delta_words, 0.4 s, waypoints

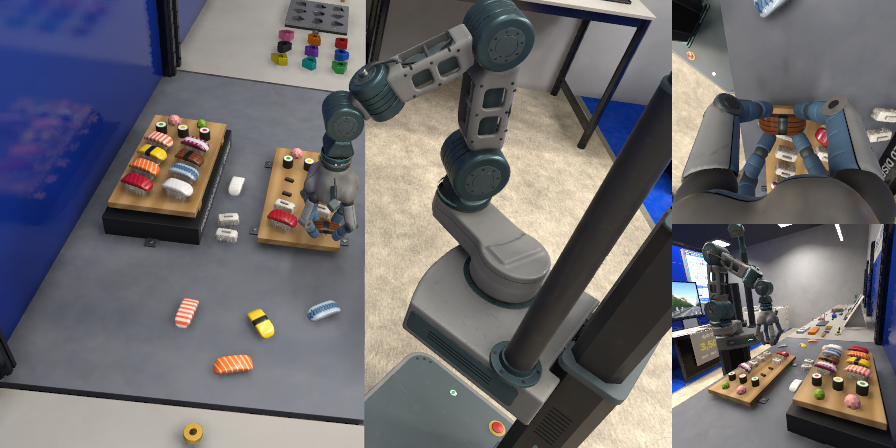R 79 769 843, 0 100 -1, -71 1 71, 44, tips 0 -33 157, 30 0 157, 0 30 157, -30 0 157. Base. Camera 1660, 9 67 74, 99 -13 0

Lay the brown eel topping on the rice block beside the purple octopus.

R away 100 cw 15 close 15t500507498i489499496m500490497r509499497 B500500500
